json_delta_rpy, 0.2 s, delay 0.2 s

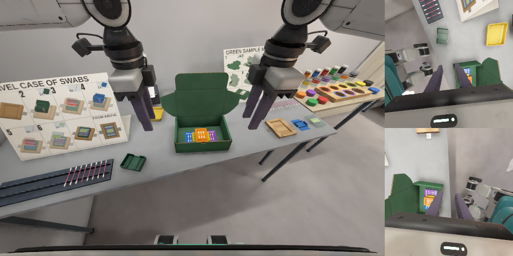R 429 -176 221, -2 1 -100, -100 -6 2, 40. L 425 130 219, -1 0 -100, 100 6 -1, 40. Base. Head 0 48. Camera 148 0 494, 67 0 -74, 0 -100 0

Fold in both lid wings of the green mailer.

{"right": {"position": {"x": 49.4, "y": -1.4, "z": 12.8}, "rotation": {"roll": -0.2, "pitch": -0.2, "yaw": 0.0}}, "left": {"position": {"x": 46.5, "y": -8.1, "z": 12.5}}}
